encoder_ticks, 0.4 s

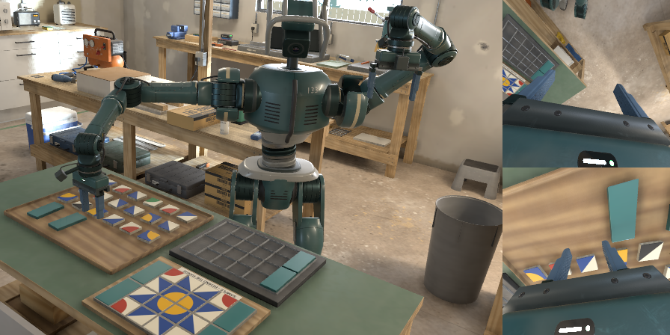R joints 102 88 -119 80 -86 73 31, 363 -597 63, 0 1 -100, -63 -77 -1, 57. L joints 157 47 -119 99 -45 107 -132, 349 242 458, 1 0 -100, 0 100 0, 110. Torso joints 426. Base. Camera 1681 -238 750, -93 7 -37, 5 100 7
3206,3045,694,2959,1070,2880,2399,57,3833,2580,699,3178,1539,3260,546,110,426,0,0,2048

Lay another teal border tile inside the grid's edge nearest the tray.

3138,3017,689,2748,1167,2841,2200,57,3833,2580,699,3178,1539,3261,545,110,426,0,0,2048
